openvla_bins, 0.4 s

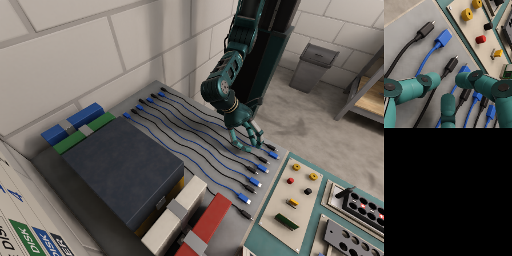R 209 58 612, 51 85 16, -38 39 -84, 22, tips 0 -19 152, 16 9 152, -16 9 152. Base. Camera 542, 3 -64 -77

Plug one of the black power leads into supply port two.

139 142 125 128 128 128 38 128 128 128 128 128 128 128 128 128 128 128 128
